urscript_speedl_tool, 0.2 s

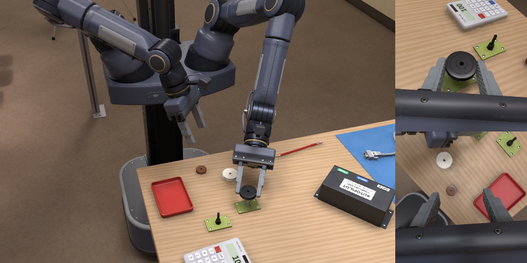R -7 694 893, 33 93 -13, -38 0 -93, 64. L 133 813 789, -20 52 -83, -97 0 23, 44. Camera 867, 0 61 79, 100 0 0

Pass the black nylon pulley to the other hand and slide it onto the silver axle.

speedl(in_tool([0.000, 0.000, 0.000, 0.00, 0.00, 0.00]), a=5) # right
rq_move(107) # right
speedl(in_tool([-0.005, 0.001, 0.007, 0.00, 0.00, 0.00]), a=5) # left
rq_move(176) # left
